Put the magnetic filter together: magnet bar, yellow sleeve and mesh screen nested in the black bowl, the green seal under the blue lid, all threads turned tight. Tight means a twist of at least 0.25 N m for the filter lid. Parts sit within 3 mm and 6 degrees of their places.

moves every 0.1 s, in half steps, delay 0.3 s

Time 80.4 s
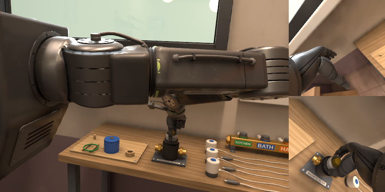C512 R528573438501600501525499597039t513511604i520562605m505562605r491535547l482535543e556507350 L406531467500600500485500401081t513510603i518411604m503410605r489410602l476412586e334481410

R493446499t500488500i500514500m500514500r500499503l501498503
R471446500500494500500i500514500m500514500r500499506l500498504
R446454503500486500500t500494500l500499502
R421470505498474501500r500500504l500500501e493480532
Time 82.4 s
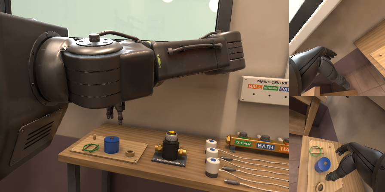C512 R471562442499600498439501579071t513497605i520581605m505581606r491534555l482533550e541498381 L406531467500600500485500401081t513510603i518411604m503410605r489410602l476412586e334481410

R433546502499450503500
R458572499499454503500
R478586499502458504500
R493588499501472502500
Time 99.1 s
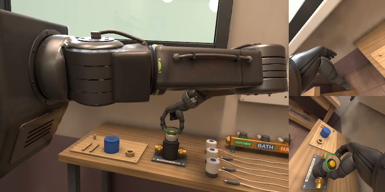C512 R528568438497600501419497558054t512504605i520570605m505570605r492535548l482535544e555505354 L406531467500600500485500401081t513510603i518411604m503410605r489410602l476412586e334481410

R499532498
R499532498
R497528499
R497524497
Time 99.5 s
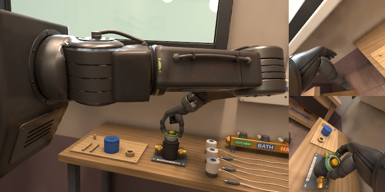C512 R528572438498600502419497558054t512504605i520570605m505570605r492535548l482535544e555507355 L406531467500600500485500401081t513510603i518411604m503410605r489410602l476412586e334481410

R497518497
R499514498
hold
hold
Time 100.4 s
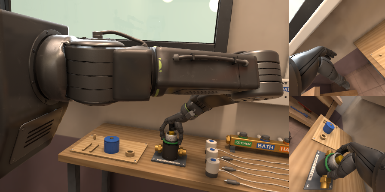C512 R528578438498600502419497558054t512504605i520570605m505570605r492535548l482535544e555509356 L406531467500600500485500401081t513510603i518411604m503410605r489410602l476412586e334481410

R497490499t500499500i500502500m500501500
R497480499t500498500i500502500m500502500
R497468499t500498500i500503500m500503500e501484497 Le503500501
R497448497t500495500i500507500m500507500r500500501l500500501
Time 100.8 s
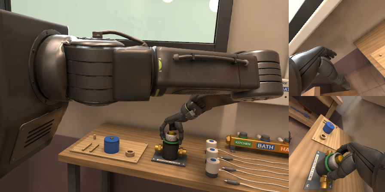C512 R528577438498600502419497559057t512502604i520572605m505571605r492535548l482535544e555508356 L406531467500600500485500401081t513510603i518411604m503410605r489410602l476412586e334481410

R490432498499504498500t500492500i500511500m500511500r500500503l500499503
R461436502496510495500t500495500r500499503
R426450507492518493500i500504500r500500503l501498504
R394472513489522490500r499500503e485462540
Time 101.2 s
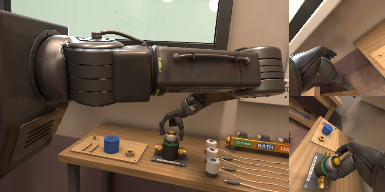C512 R528571438498600502419497559070t512497605i520580605m505578605r492535550l482535545e555506355 L406531467500600500485500401081t513510603i518411604m503410605r489410602l476412586e334480410

R377490515486524489500
R369500516486526489500r500500502l500500502
R366506515488526488500e463472583
R366508515488526488500e454474591
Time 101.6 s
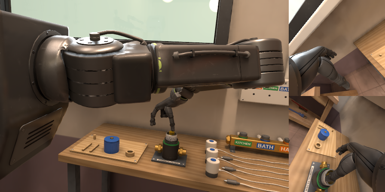C512 R514565440503600496426505567076t512495604i520584605m505583605r491535553l482533549e553501359 L406531467500600500485500401081t513510603i518411604m503410605r489410602l476412586e334481410

R365508513489526490500r500499501e440470600
R366508515489528490500e426468607
R368510514489526490500e418470604
R387522512491522491500e423484590
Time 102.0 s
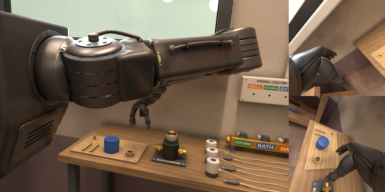C512 R494566442509599488436515576076t512495604i520584605m505583605r492535555l482533550e547496373 L406531467500600500485500401081t513510603i518411604m503410605r489410602l476412586e334480410

R411536508493516494500e431500575
R447546504497510497500
R474546501
R491534500
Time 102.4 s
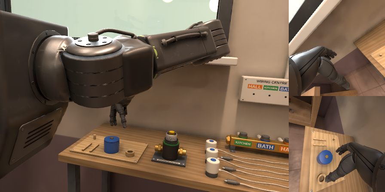C512 R475569444512597481448523582076t512495604i520584605m505583605r492534555l482533550e534492388 L406531467500600500485500401081t513510603i518411604m503410605r489410602l476412586e334480410

hold
hold
hold
hold
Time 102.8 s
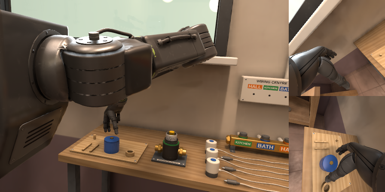C512 R471575445512597480449524583076t512495604i520584605m505583605r492534555l482533550e531494392 L406531467500600500485500401081t513510603i518411604m503410605r489410602l476412586e334480410

hold
hold
R501498497
R503500497
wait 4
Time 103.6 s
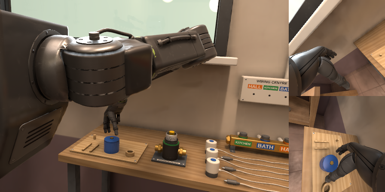C512 R471576445512597480449524583076t512495604i520584605m505583605r492534555l482533550e531495392 L406531467500600500485500401081t513510603i518411604m503410605r489410602l476412586e334480410

R499512498t500505500i500495500m500495500
R499526498
R499540498t500505500i500495500m500495500
R502548499t500504500i500495500m500495500
R502542499t500505500i500495500m500495500
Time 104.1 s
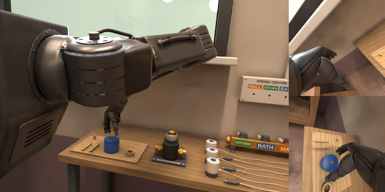C512 R472577444512597480449524583071t512498605i520580605m505581605r492534555l482533550e531496392 L406531467500600500485500401081t513510603i518411604m503410605r489410602l476412586e334480410

R501534497i500495500m500495500
R499520498500502500500t500504500i500495500m500495500
Rt500499500i500499500m500495500
R499504498t501507500i500498500m500498500l500500499
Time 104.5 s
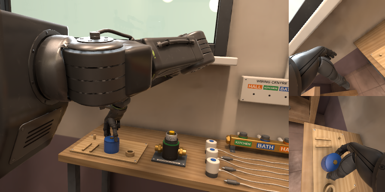C512 R472584445512597480449524583059t512503605i520574605m505574605r492534555l482533550e530500394 L406531467500600500485500401081t513510603i518411604m503410605r489410602l476412586e334480410

Rt501516500i499495500m500497499r500500498l500500498
Rt501522499i499492500m500494499
Rt501520499i499491500m500493499r500500497l501500498
Ri499489499m500491499l501501498
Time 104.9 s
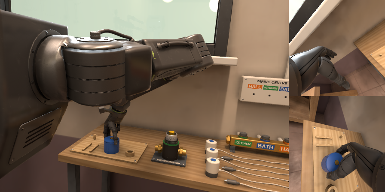C512 R472585445512597479450524583057t513503604i520572605m505572605r492534555l482533550e530500394 L406531467500600500485500401081t513510603i518411604m503410605r489410602l476412586e334480410

Rr500500498
Rr500500498l500500498
hold
Rt500520498i499490500r500500498l500500498
